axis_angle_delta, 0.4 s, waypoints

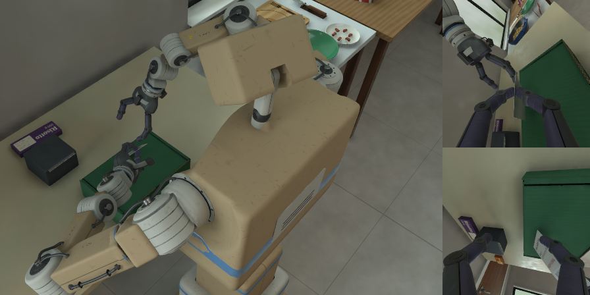R 501 -51 151, 22 42 -88, -98 11 -19, 83, tips 0 -51 146, 0 49 146. L 399 19 176, 50 -77 -40, -63 -2 -77, 0, tips 0 6 145, 0 -7 146. Base. Camera -350 653 1310, 38 -54 -75, -76 -64 7

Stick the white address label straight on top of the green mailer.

right position: 0.2 3.4 -1.0; rotation: -0.03 -1.00 0.01 0.4; gripper: 8.4; thumb: 0.0 0.0 0.0; index: 0.0 0.0 0.0
left position: -2.0 0.0 -4.0; rotation: -0.66 -0.04 0.75 2.1; thumb: 0.0 -0.6 -0.3; index: 0.0 1.1 -0.5
base: 0.0 0.0 0.0
